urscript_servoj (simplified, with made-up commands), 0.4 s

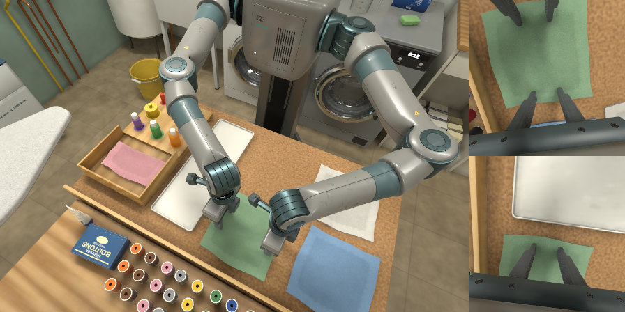R joints 86 -11 -93 49 -92 86 -33, 684 148 816, 0 0 -100, -100 -5 0, 50. L joints 88 44 -95 86 89 -83 -45, 673 313 817, 0 0 -100, -100 -5 0, 50. Torso joints 621. Base. Camera 921 319 1585, -49 -29 -82, -53 85 2
right: servoj([1.4987, -0.1848, -1.6207, 0.8632, -1.6056, 1.4961, -0.5696])
right: rq_move(155)
left: servoj([1.5347, 0.7654, -1.6663, 1.5053, 1.5507, -1.4499, -0.7773])
left: rq_move(155)
set_torso([0.621])
set_base([0.000, 0.000, 0.0000])

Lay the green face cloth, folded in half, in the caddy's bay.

right: servoj([1.4953, -0.1883, -1.6223, 0.8539, -1.6066, 1.4939, -0.5752])
right: rq_move(163)
left: servoj([1.5313, 0.7646, -1.6663, 1.5031, 1.5488, -1.4465, -0.7784])
left: rq_move(163)
set_base([0.000, 0.000, -0.0001])
